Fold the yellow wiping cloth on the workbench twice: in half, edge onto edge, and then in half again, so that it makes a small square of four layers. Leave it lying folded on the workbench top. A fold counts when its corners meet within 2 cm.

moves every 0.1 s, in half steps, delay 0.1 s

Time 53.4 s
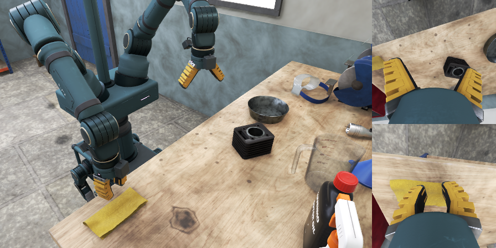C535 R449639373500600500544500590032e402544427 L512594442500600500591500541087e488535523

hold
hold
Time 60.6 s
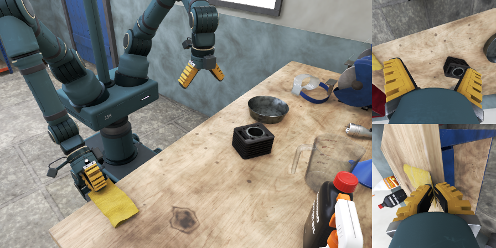C535 R435647381553568449451574547001e386538431 L512594442500600500591500541087e488535523

R512460489527500529500
R517462486529500529500
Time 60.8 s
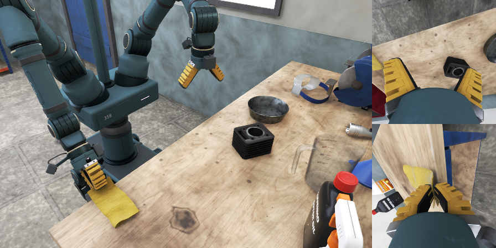C535 R436643380546577455445564553001e385535434 L511594442500600500591500541087e488535523

R517468484529500529500
R518472480529500529500
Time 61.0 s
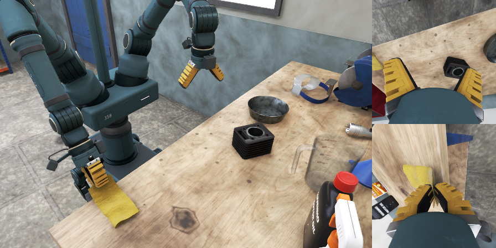C535 R438640379538585463439553559001e384533436 L512594442500600500591500541087e488535523

R518476480529500529500
R520480481527500529500
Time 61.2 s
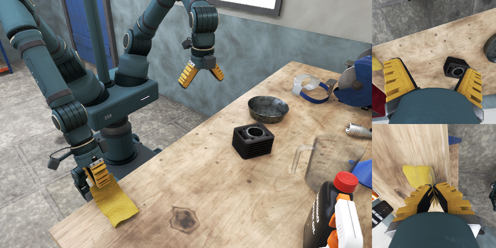C535 R440637376529592472434540564001e385533436 L512594442500600500591500541087e488535523

R522484481527500529500
R522488481527500529500e552530473
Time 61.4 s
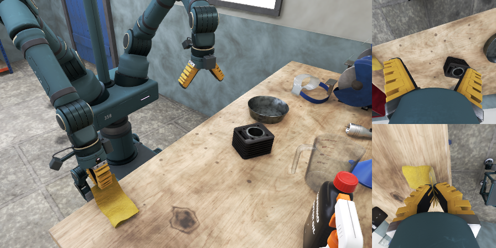C535 R442635375520596481431527567001e387535434 L511594442500600500591500541087e488535523

R521492479528500531500
R523494480527500529500
